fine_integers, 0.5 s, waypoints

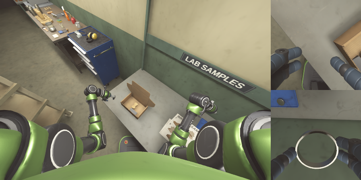R 349 -514 334, 32 -45 -83, 67 72 -14, 58, tips 0 -37 145, 12 37 146, -12 38 146. L 490 244 186, 15 -8 -99, 7 -99 10, 44, tips 0 31 146, 12 -30 146, -12 -30 147. Base. Head 0 58. Camera 102 0 974, 53 0 -85, 0 -100 0
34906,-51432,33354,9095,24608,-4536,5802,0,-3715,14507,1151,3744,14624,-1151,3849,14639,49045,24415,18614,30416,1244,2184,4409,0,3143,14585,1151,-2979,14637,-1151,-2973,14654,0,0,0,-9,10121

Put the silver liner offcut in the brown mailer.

41945,-30651,36213,2702,25390,-2052,4333,0,-2140,14216,1151,2369,14432,-1152,2487,14448,49044,24420,18617,30413,1243,2192,4403,0,3137,14590,1152,-2932,14665,-1152,-2982,14647,-6,-3,-1,-2,10122
